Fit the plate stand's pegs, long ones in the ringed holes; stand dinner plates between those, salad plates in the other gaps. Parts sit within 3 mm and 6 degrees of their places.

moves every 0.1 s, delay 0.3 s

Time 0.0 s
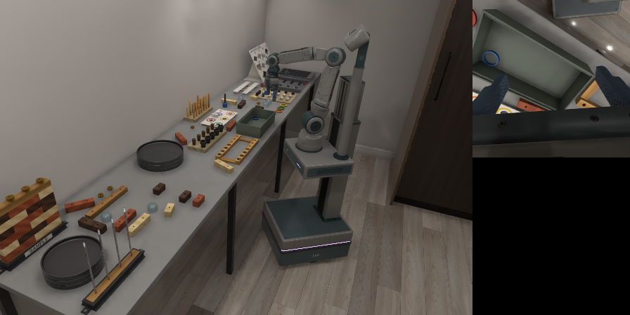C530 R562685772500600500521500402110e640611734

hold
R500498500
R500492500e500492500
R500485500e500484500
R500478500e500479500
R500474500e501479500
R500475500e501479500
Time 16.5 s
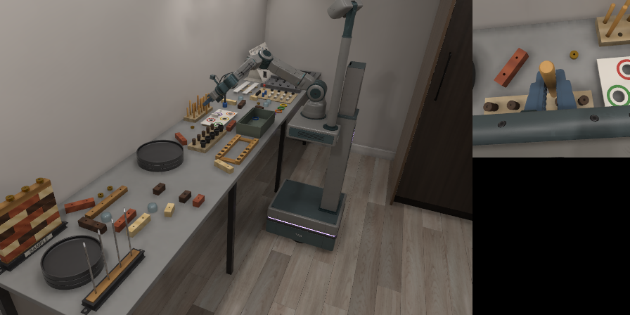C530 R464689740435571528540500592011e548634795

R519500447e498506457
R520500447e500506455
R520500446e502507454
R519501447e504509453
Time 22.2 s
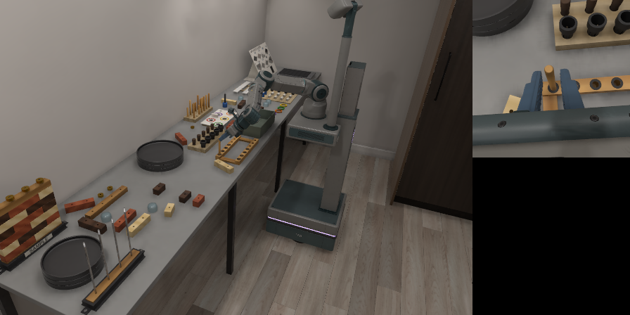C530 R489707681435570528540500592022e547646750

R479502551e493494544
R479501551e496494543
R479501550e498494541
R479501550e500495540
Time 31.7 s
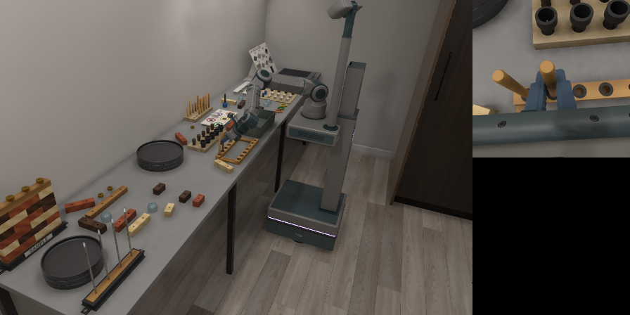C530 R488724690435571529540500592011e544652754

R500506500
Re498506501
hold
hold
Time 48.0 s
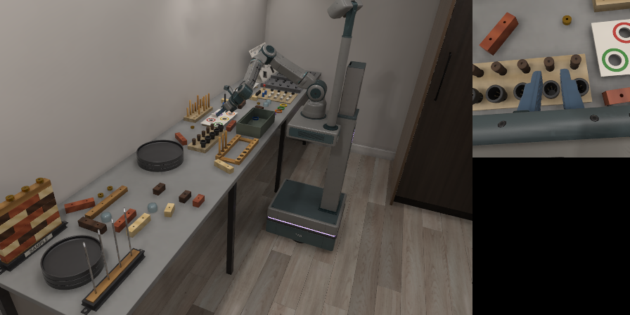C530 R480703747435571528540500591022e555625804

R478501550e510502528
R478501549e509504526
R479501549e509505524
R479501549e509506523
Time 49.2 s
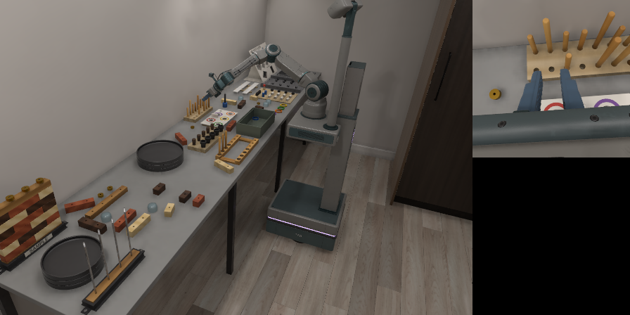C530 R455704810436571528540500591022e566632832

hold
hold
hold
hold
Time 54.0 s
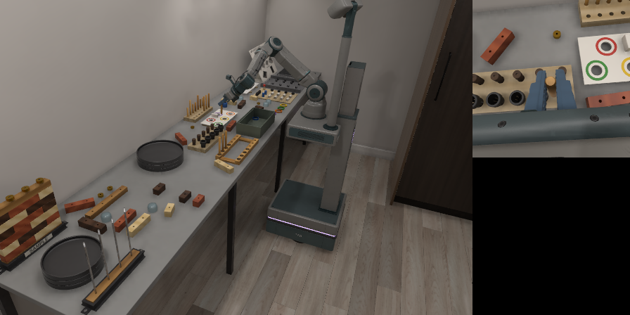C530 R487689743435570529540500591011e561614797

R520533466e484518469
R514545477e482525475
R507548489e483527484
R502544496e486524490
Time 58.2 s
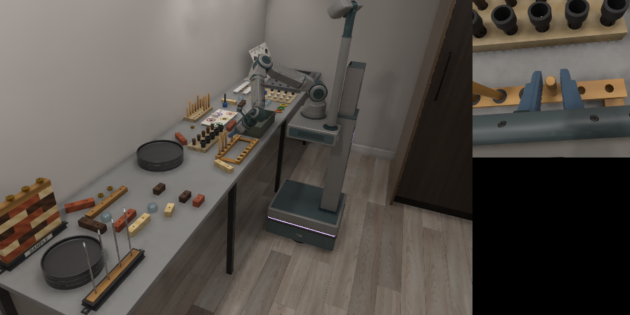C530 R501725719435571528540500592022e547634775

R510455507e516471515
R501463525e517473527
R490477540e515479536
R483490548e512486539
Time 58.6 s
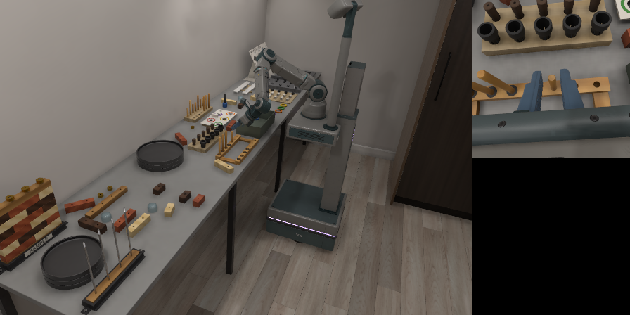C530 R506708718435571528540500592022e553623778

R480499551e510492540
R480501552e511495539
R479501551e513496537
R479501551e513497535
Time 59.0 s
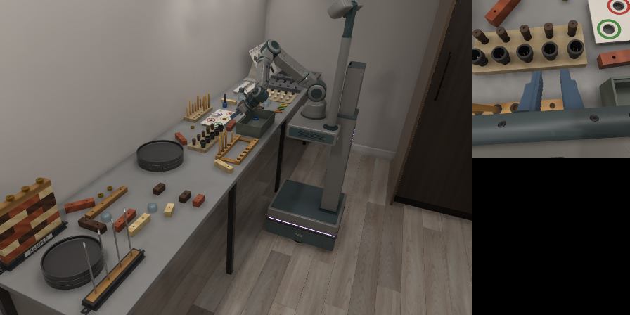C530 R501702737435571528540500592022e559616794

R479501552e514497534
R480501552e514498532
R480501552e514500530
R479500551e514502529
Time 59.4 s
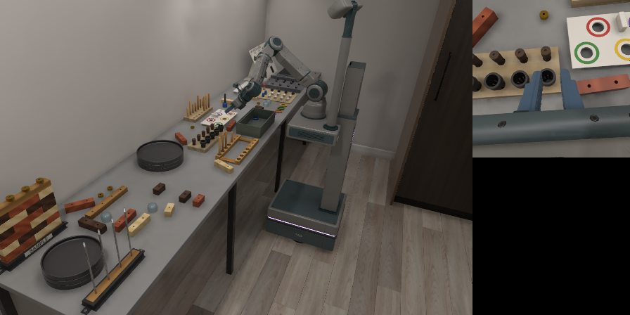C530 R493702759435571528540500592022e565614809

R479500551e514503527
R480501551e513504525
R480501552e512505524
R480501552e511506523
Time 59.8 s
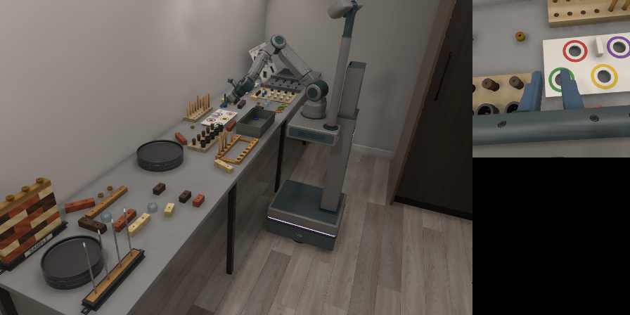C530 R485703781435571528540500592022e571615821

R479500552e509508521
R479500551e508509519
R480501551e507510517
R480501551e505511516
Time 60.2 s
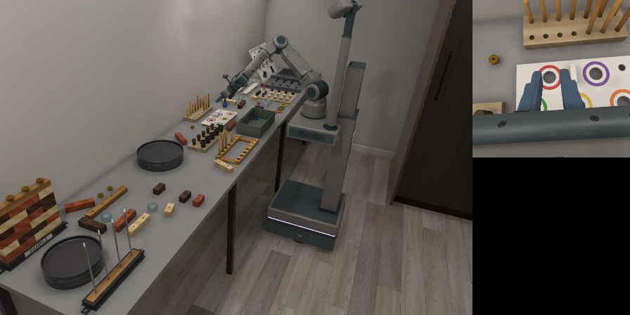C530 R477703803435571528540500592022e577617831

R480500550e503512515
R480501550e502513514
R483501544e500513511
R487500535e500511509
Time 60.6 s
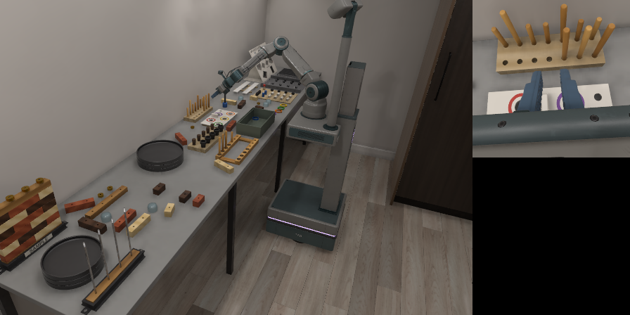C530 R469703825435571528540500592022e579621838

R492499521e499507505
Re499503502
R499500501
hold
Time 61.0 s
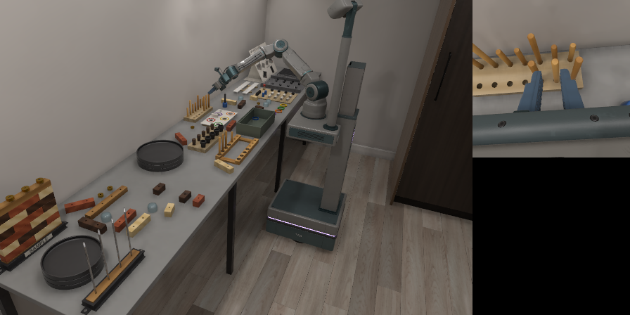C530 R463704840435571528540500592022e580626842

hold
R498506501
R494515502
R490526504500501499500
R487533504e484526502
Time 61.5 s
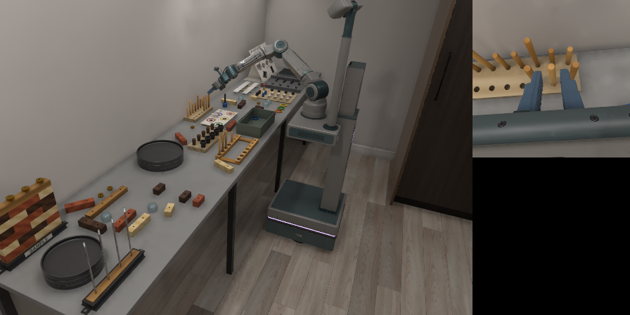C530 R463704841435570528540500592022e579627842

R487534505e485528503
R489530505e487525502
R491524504
R493519502
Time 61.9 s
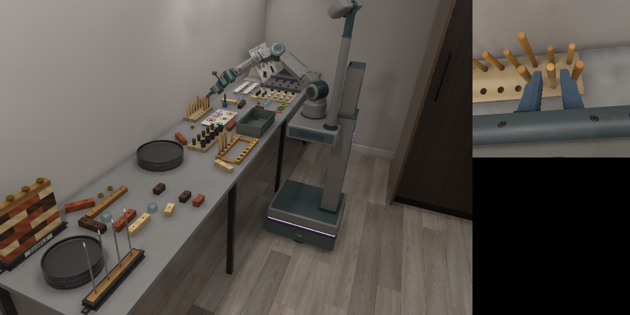C530 R459715842436571529541500591022e573636843

R496513502
R498505502
hold
R500500499500500500478
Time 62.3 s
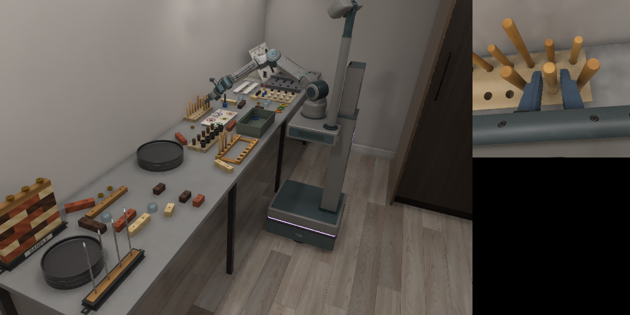C530 R455725844436571529541500591022e569643843

hold
hold
hold
hold
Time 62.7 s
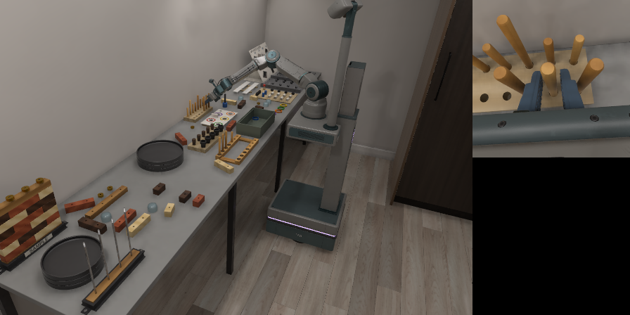C530 R455726844436571529541500591011e569643843

hold
R500484500
R500467500e508481498
R501452499e511474497
R502447499e513472496
R502444493e513470493
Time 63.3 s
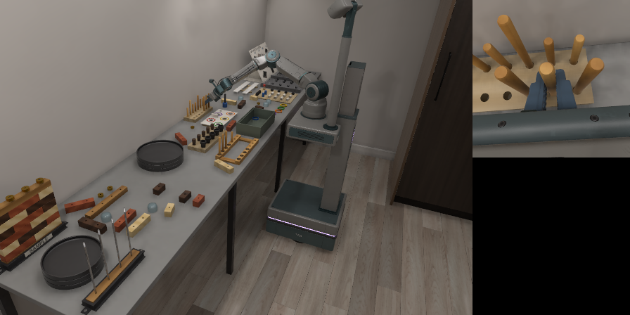C530 R454722844436571529541500591011e570639842

R505447485e512470490
R510458470e510471487
R514471458e508473484
R517486449e504477482
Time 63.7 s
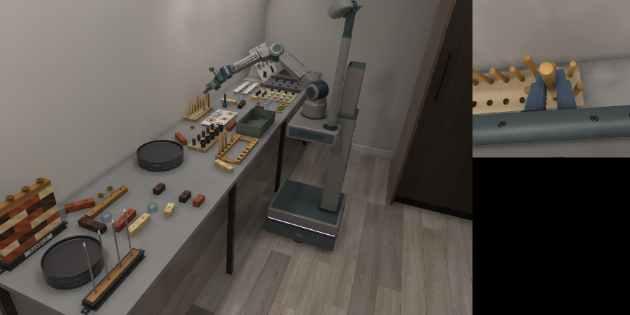C530 R455700842436571529541500591011e576627839

R518495447e501481481
R519500445e498484480
R519500445e497486479
R519500445e495488478
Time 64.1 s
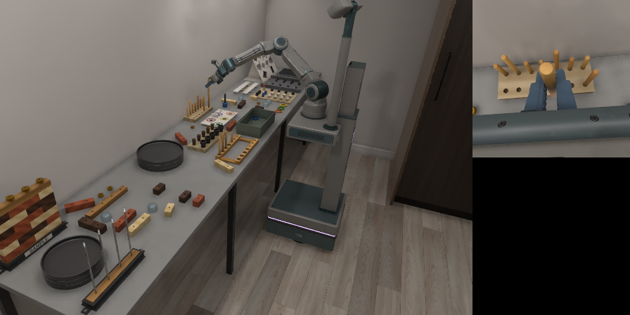C530 R461689824436571529541500591011e578617832

R518500446e494490478
R518501446e492492477
R519500445500500500500e491493476
R519500445e491495475
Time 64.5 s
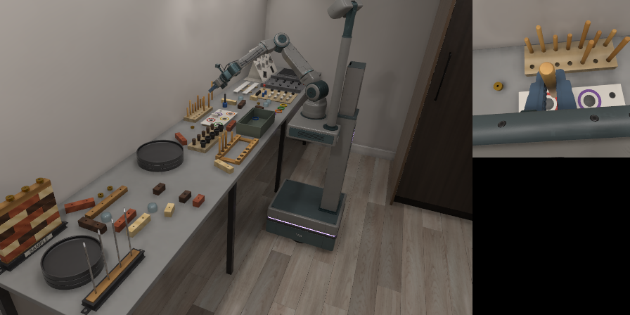C530 R468689800436571529541500591011e575612823

R519500445e490497473
R519501445e489498472
R519500445e488499471
R518500446e488501470
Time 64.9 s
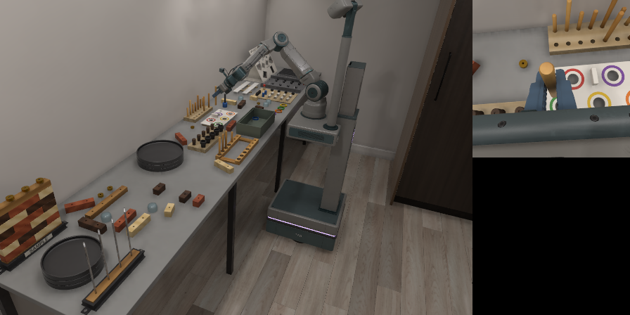C530 R475689777435571529541500591011e571609812

R518500446e488503468
R519500445e488504467
R519500445e488505465
R519500446e489506464
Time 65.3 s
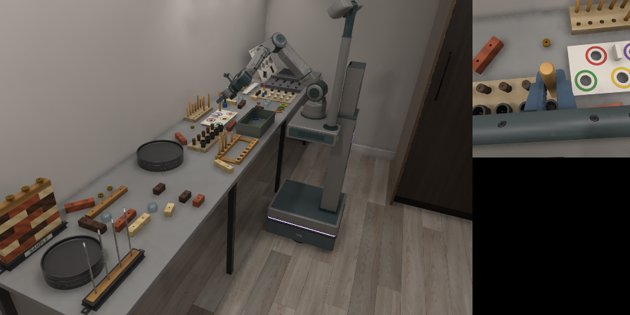C530 R483689754436571529541500591011e566610799

R519502446e489509462
R518508447e488513461
R517517451500499501500e487517461
R513532462e486523466
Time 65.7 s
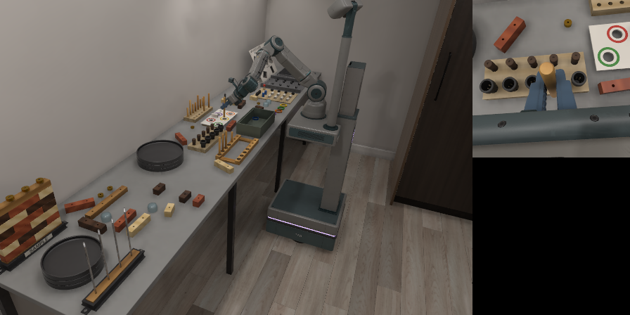C530 R490689730436571529541500591011e561612784

R509545474e484528473
R504548488e484528481
R501544496e487524489
R500537500e490521493
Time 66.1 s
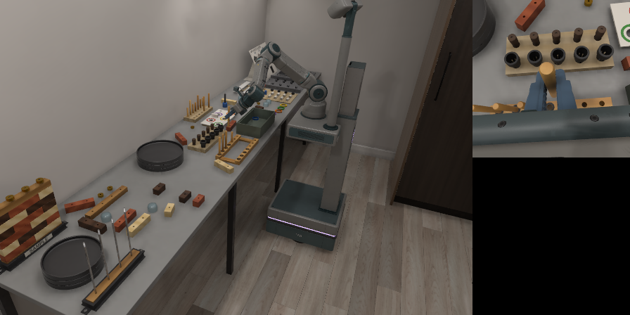C530 R496699711435570529540500592011e554622770

R500528501e492517495
R500516500
hold
hold
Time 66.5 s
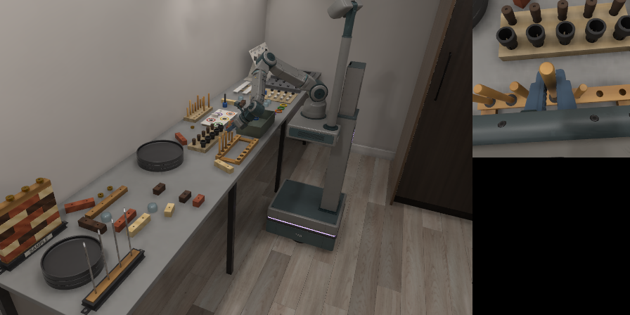C530 R496717709435570529540500592011e549631766

hold
hold
hold
R500499501
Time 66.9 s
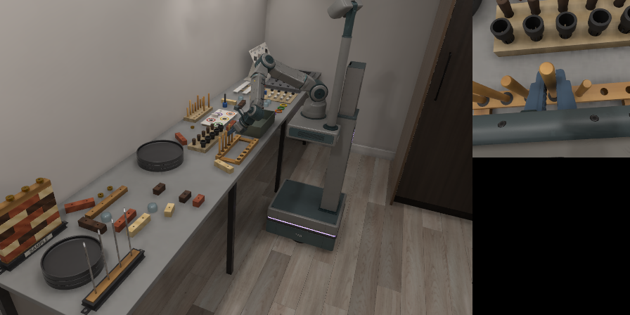C530 R496720709435570528540500592011e549632766

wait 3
R500501500
R501502500
R501504500
R500505501
R500506501
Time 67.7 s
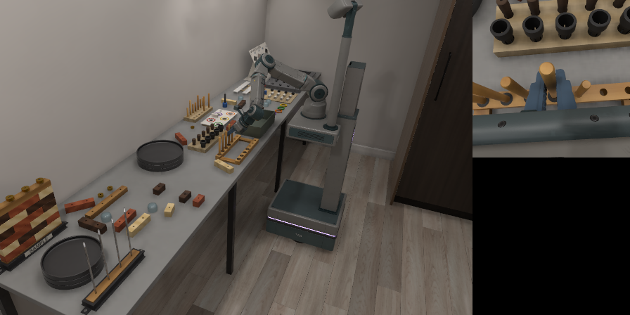C530 R496720709435570528540500592011e549632766

R500506500
R500506500
R500505500
R500505500
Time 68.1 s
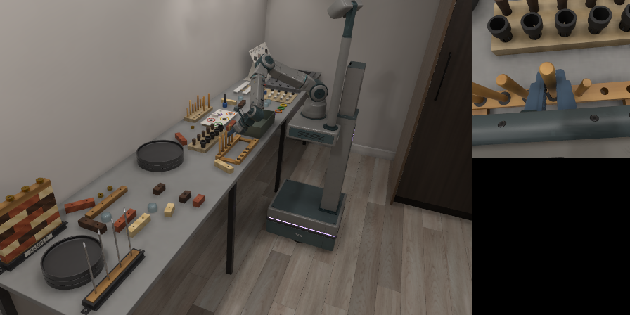C530 R496722710435570528540500592011e548633765

R500506500
R500506500
R500506501
R500505501
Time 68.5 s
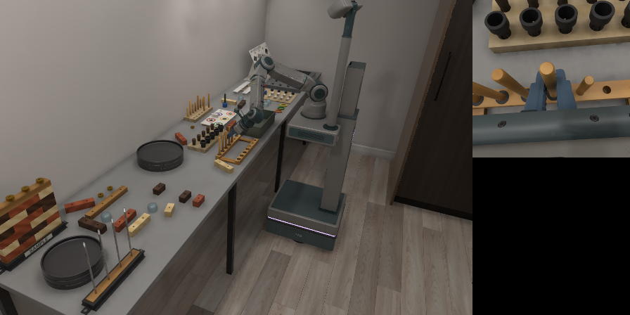C530 R496724709435570528540500592011e548634765

R500503500
R500500500
hold
hold
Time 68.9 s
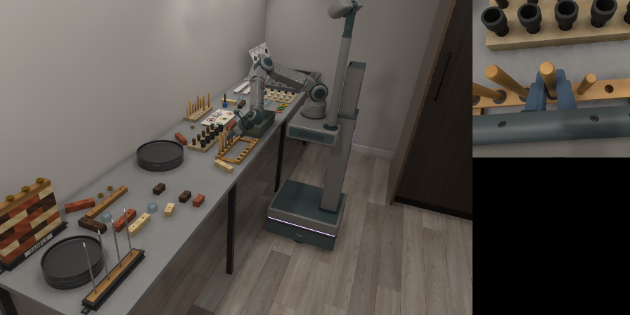C530 R496726710435570528540500592011e547635764

hold
hold
hold
hold
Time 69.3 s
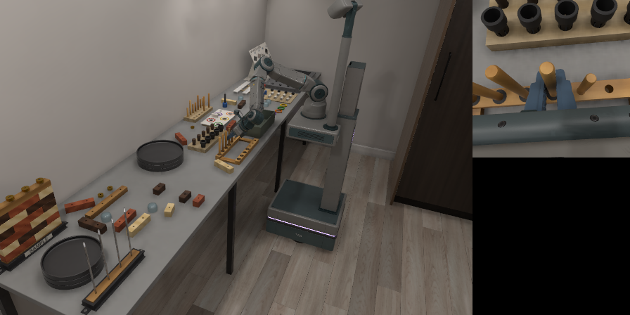C530 R496726710435570528540500592011e547635764

R500500500500500500511
hold
hold
hold
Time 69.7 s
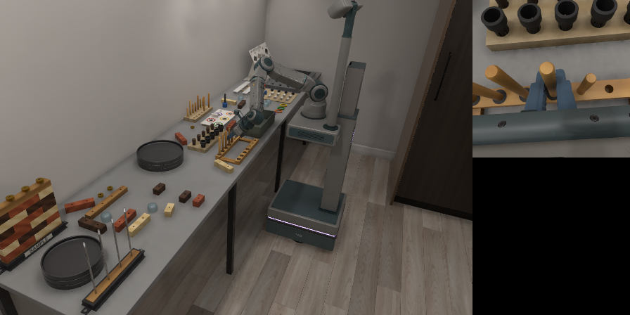C530 R496726710435570528540500592013e547635764

R503493499
R507480498
R512466497
R515455496e514472506
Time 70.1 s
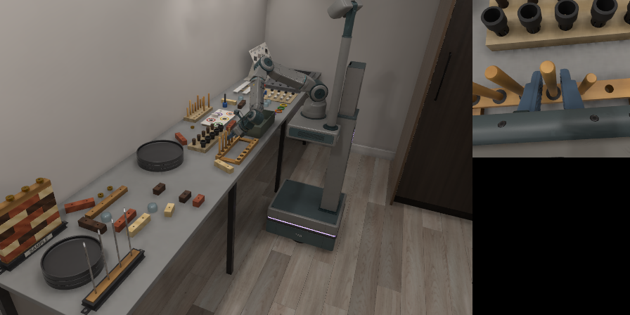C530 R496726709435570528540500592022e548634764

R512453504e515471514
R504461523e515471526
R496475540e513474535
R489489550e510481539
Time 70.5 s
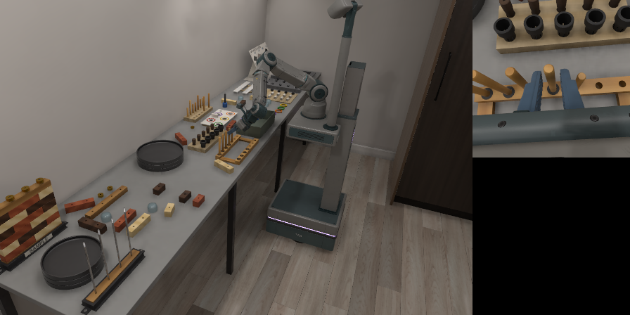C530 R501711708435570528540500592022e553623767

R485498553e509487540
R484501554e509490539
R484501554e510491538
R484501554e512492536
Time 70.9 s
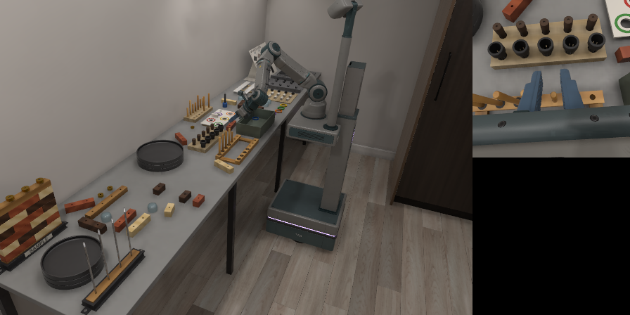C530 R499702725435570528540500592022e559614783

R484501554e513493535
R484500554e514494533
R484501554e514496532
R484501554e514498531
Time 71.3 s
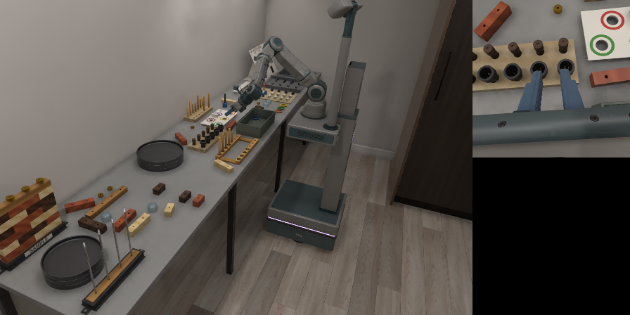C530 R493702748435570528540500592022e564611799

R484501554e514498529
R484500554e514499528
R484500554e514501526
R484501554e513503525
